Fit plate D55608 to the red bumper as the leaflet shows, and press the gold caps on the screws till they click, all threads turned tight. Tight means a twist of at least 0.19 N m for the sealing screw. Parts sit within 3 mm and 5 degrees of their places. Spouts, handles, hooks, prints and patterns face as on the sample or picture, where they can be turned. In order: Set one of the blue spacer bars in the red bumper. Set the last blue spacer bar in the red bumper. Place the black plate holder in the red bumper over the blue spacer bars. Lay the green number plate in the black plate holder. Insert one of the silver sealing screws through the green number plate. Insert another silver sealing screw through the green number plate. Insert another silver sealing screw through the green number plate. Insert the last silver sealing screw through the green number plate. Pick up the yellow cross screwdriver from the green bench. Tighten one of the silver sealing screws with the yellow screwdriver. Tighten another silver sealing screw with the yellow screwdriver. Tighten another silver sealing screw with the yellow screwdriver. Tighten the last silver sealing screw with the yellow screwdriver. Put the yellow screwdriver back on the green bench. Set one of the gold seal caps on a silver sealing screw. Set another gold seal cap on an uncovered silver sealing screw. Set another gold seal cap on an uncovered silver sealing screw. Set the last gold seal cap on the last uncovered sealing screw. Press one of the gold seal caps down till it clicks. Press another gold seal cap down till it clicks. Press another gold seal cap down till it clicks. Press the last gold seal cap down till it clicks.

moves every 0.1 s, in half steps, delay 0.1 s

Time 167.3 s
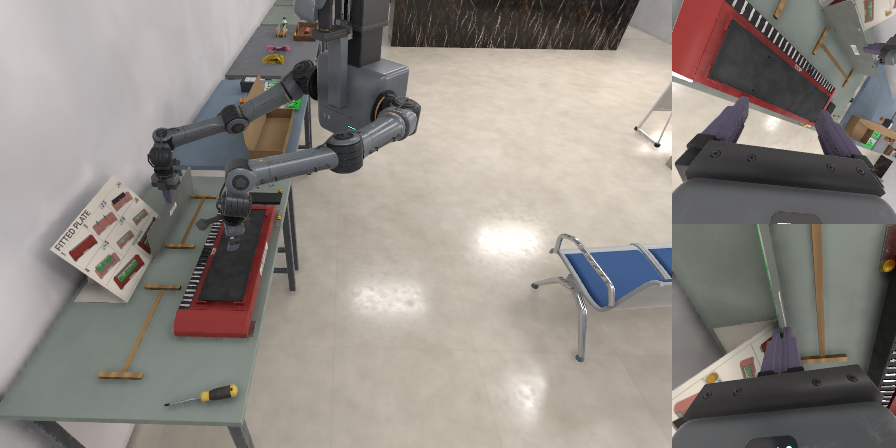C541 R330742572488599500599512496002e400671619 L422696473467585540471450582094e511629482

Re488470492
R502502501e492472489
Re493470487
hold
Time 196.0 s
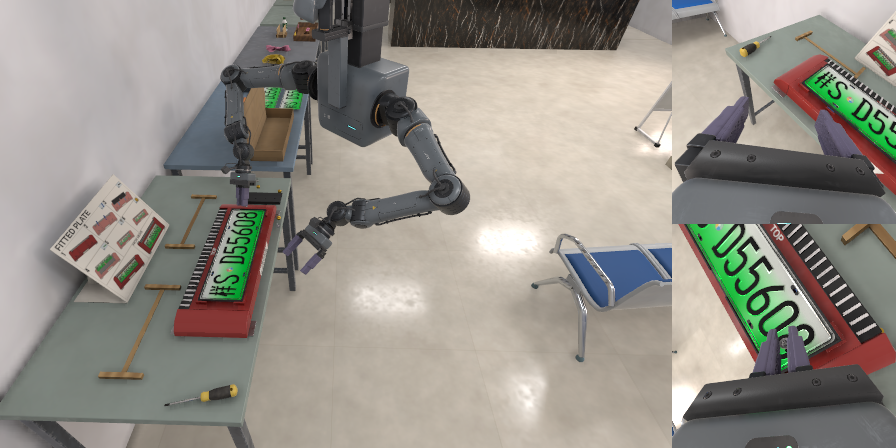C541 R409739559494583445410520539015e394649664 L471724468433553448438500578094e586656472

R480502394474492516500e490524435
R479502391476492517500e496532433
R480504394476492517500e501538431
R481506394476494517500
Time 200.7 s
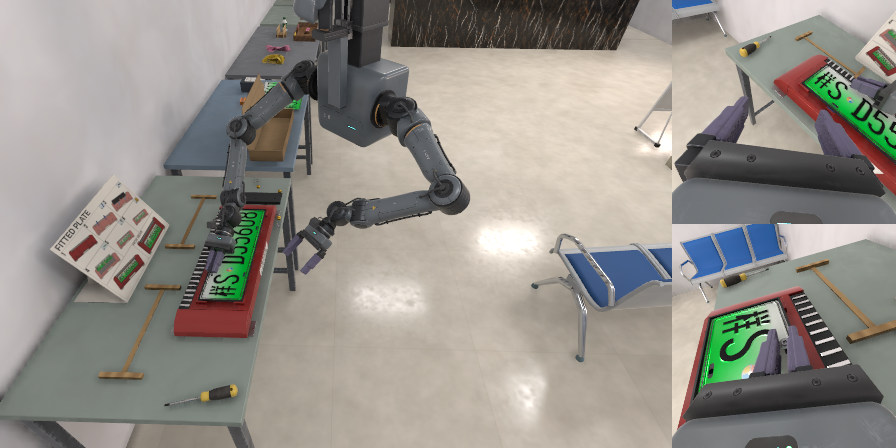C541 R395749481481541411402498520015e409678605 L471724468433553448438499578094e586656472

hold
hold
hold
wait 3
R501494503
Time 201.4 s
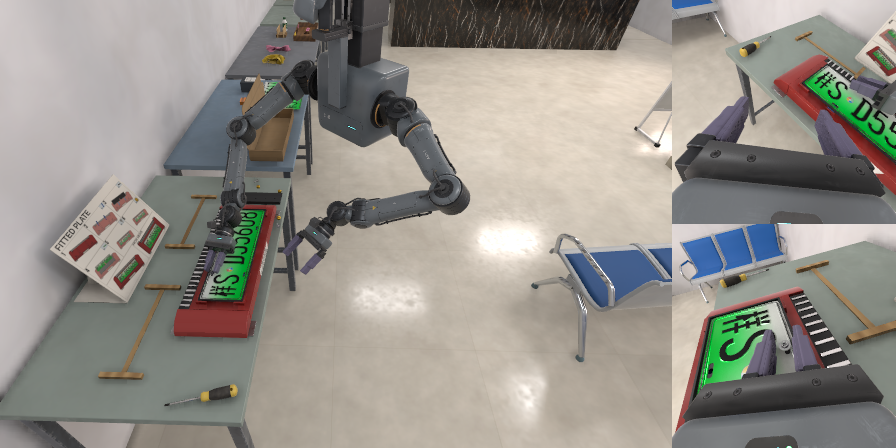C541 R395749481481540410402498520026e409678605 L471724468433553448438499578094e586656472

R503486504500500500504
R500474504e482478509
R500464509500502496500
R500458522501506489500
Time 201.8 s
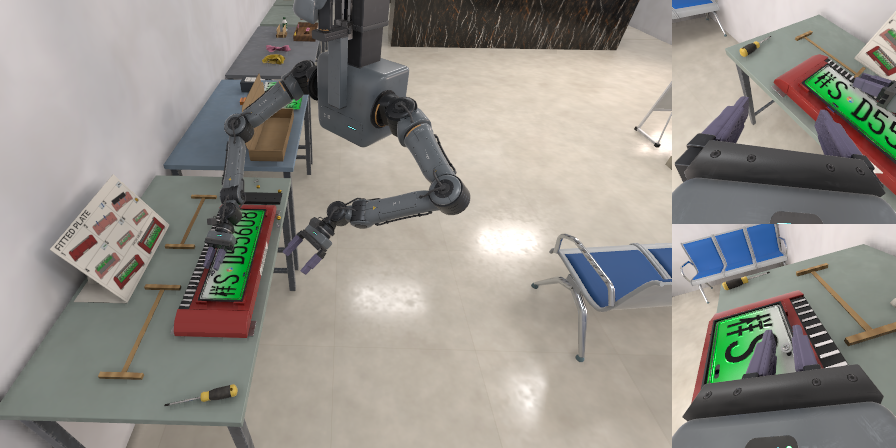C541 R396745482481540410402498520026e407676607 L472724468433553448438499578094e586657472

R503460539501512480500
R504470558502520465500
R505478574503526454500
R505486588503532445500
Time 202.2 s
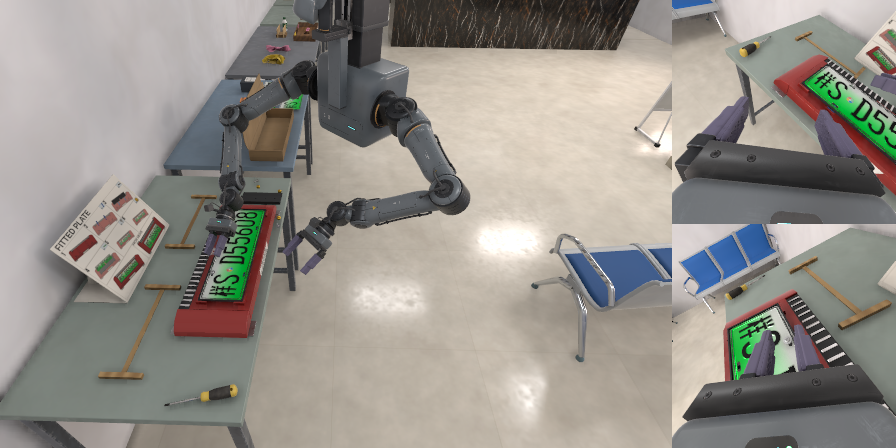C541 R396737492479545413407517532030e400671617 L471724468433553448438499578094e586657472

R507492598501536440500
R507496602501540440500
R507498602502542443500
R507500602502544443500e496482583
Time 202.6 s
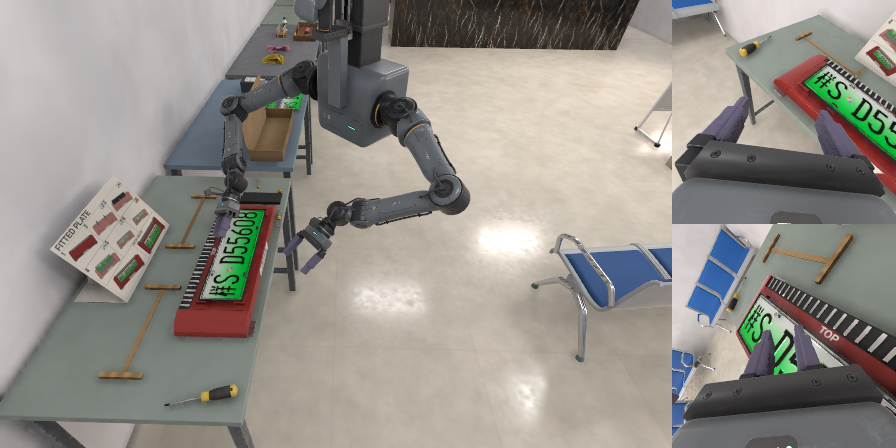C541 R398735513477556420435552555030e397670637 L471724468433553448438499578094e586657472

R507500602502544443500
R506500604503546445500
R508502605502550447500
R509502603501552449500
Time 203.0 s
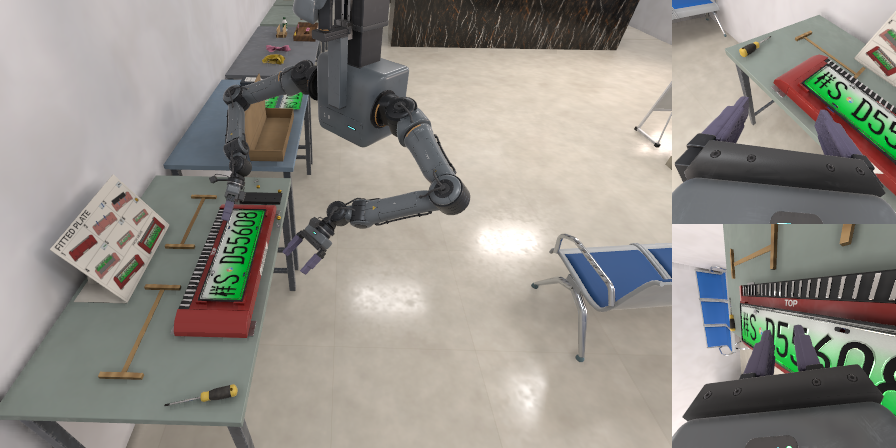C541 R399735536477567429484569570030e397666656 L471724468433553448438499578094e586657472

R507502602503552450500
R506504604502554452500
R506506604501556453500
R508506605502556456500
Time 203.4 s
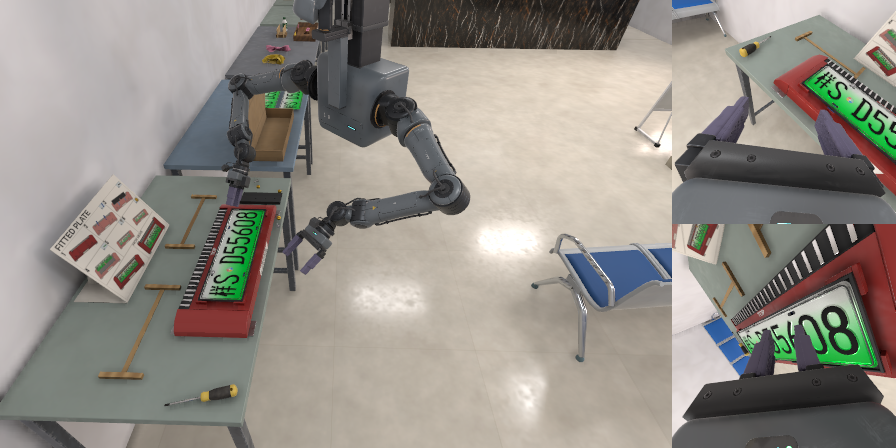C541 R401735559477576439538565566030e400659672 L471724468433553448438499578094e586657472

R508504605503558459500
R507506602502560461500
R507508602502562461500
R509510603501562462500
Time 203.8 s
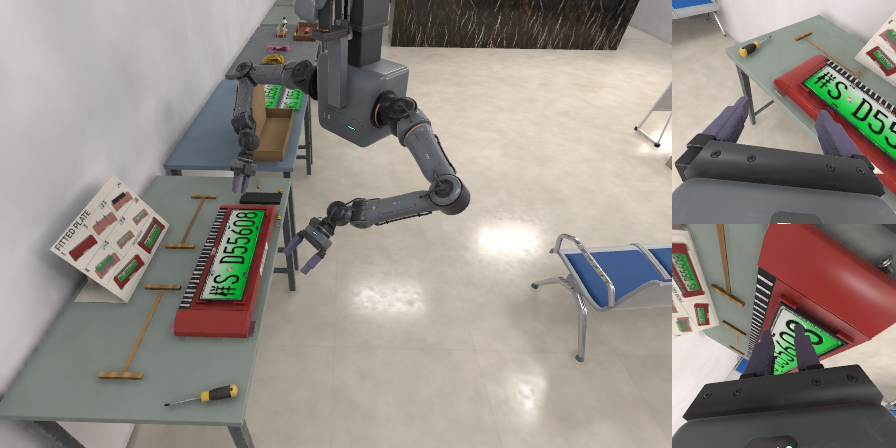C541 R402736582477584451580545539030e405650686 L471724468433553448438499578094e586657472

R508510605501564467500
R508514605502566470500
R507516602504566470500
R508520600503566472500
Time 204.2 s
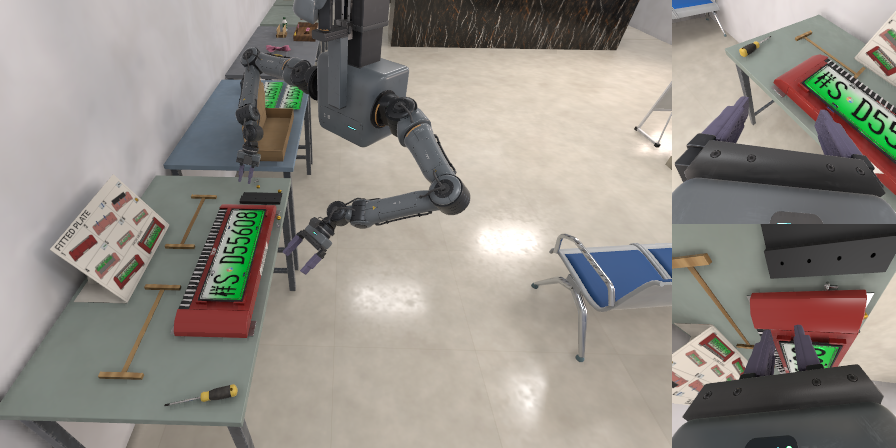C541 R404739605477590463597522495030e412639697 L472724468433553448438499578094e586657472

R508524600502566474500
R506530599502568479500
R505536597503570481500e521482517
R506544590504570484500
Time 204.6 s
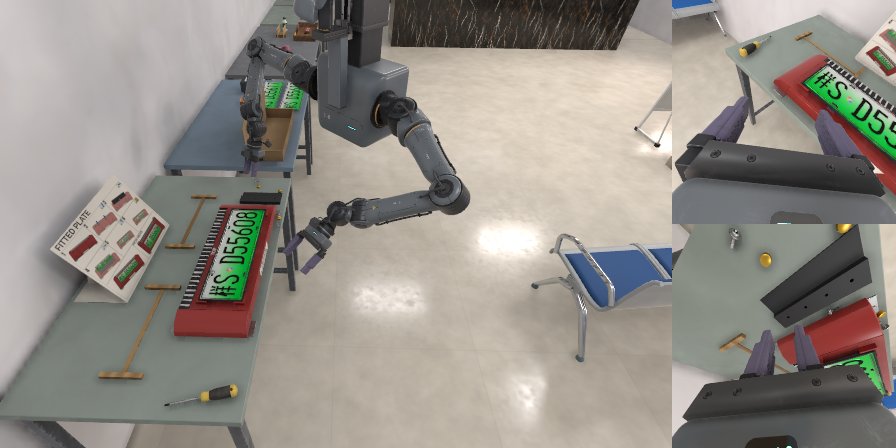C541 R405744627478595476584506446030e418630703 L471724468433553448438499578094e586657472

R506552586503568486500
R507558580503568486500
R507558571504566488500
R505552552504556491500
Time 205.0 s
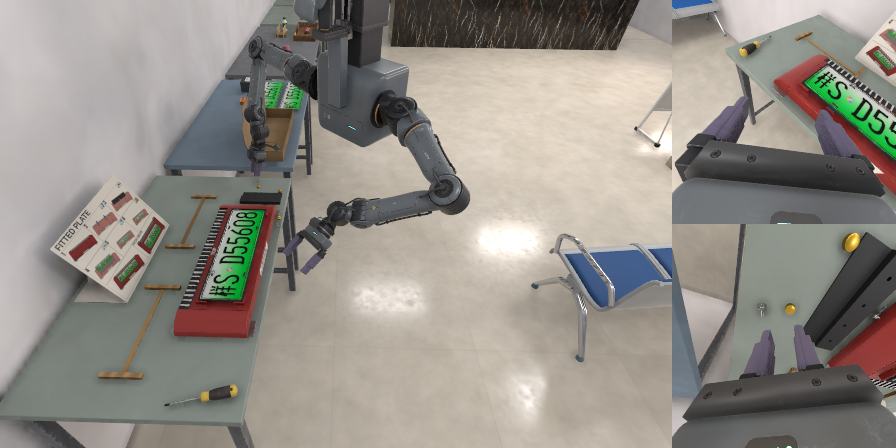C541 R407756646480597489546500411030e420629704 L472724468433553448438499578094e586656472

R503544538504544493500
R501534521502530496500
R501522507501518498500
R502510501
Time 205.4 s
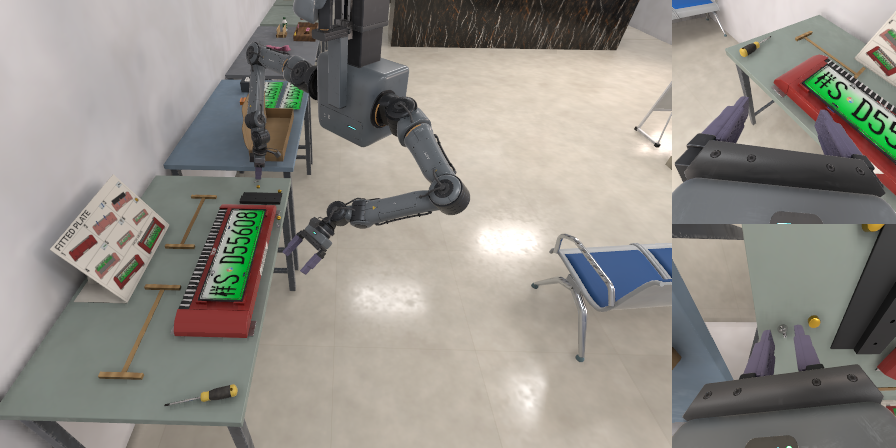C541 R408765653483598497518500402030e417634702 L471724468433553448438499578094e586656472

R500502500500502500500
hold
hold
hold
hold
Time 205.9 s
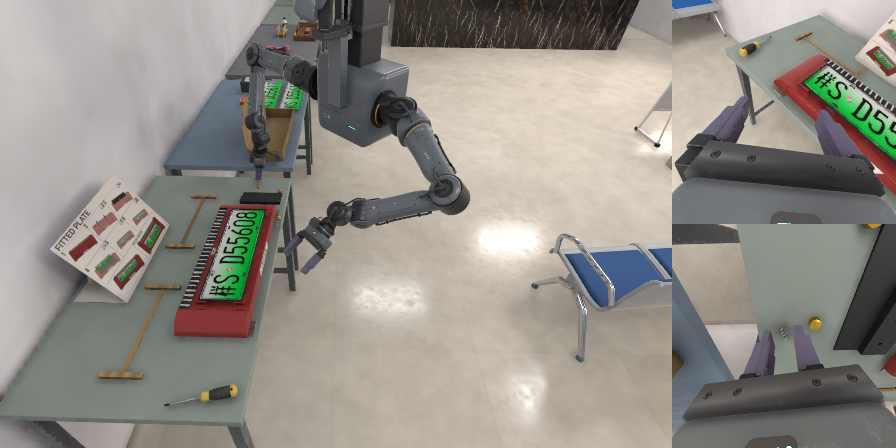C541 R408766653483598497516500401030e416635701 L471724468433553448438499578094e586656472

hold
R500504500500496500497
R501510503500492500500
R501516503500490500500
R501520503500488500500
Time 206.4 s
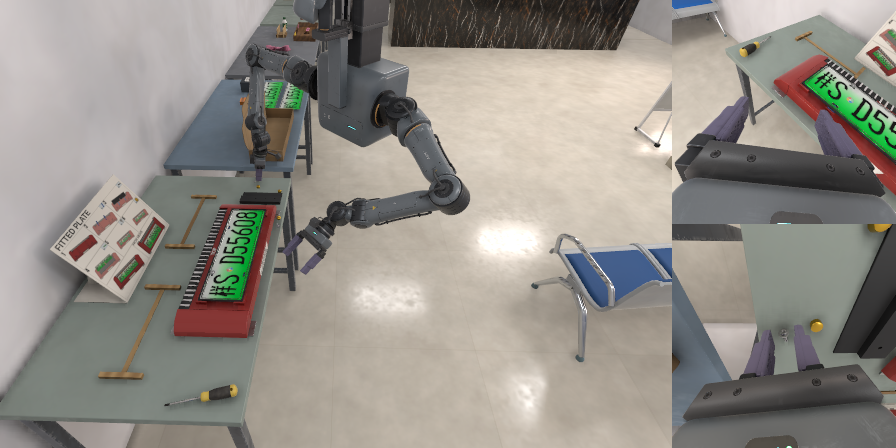C541 R408767653483598497520500402030e416636701 L471724468433553448438499578094e586656472

R501522503501490498500
R501518503501494498500
R502512501
R500508500
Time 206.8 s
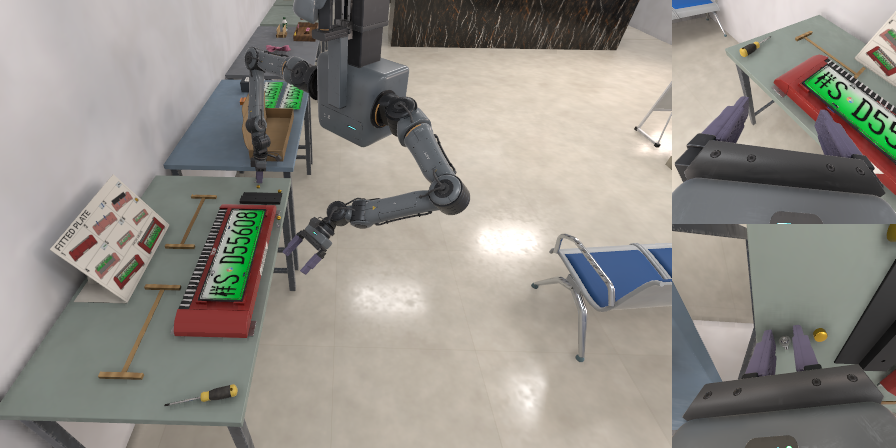C541 R408772654484599496526500403027e415639700 L471724468433553448438499578094e586656472

hold
hold
R500494500499500502503
R500486500
R499476502
